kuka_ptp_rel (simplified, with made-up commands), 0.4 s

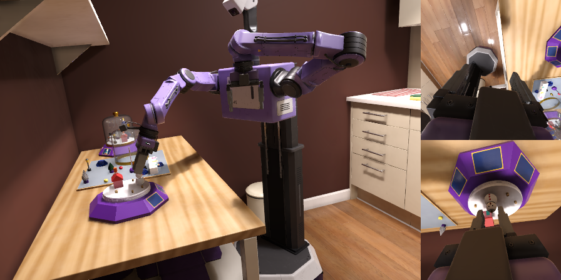R joints 104 -15 38 40 -42 -69 -94, 689 6 120, 40 -13 -91, 31 95 0, 32. L joints 149 68 57 128 79 119 -120, 361 250 303, 0 0 -100, 71 -71 0, 94. Torso joints 759. Base. Camera 1094 992 459, -59 -77 -24, -78 62 -10

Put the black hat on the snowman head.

R: PTP_REL {A1 10.96, A2 12.71, A3 1.29, A4 23.79, A5 -1.09, A6 3.35, A7 3.27}
R: GRIP(35.4)
L: PTP_REL {A1 -0.09, A2 0.01, A3 -0.04, A4 0.02, A5 -0.02, A6 -0.12, A7 0.06}
